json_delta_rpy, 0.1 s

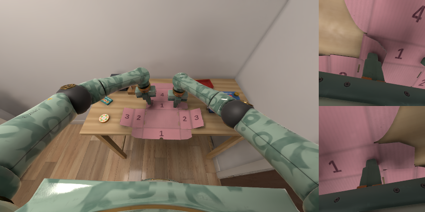R 564 -85 835, 0 4 -100, 1 -100 -4, 0. L 564 83 862, 0 -12 -99, 1 -99 12, 0. Base. Head 2 53. Camera 124 2 1409, 60 2 -80, 4 -100 0

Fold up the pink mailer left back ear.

{"left": {"position": {"x": 0.1, "y": -3.1, "z": -7.3}}}
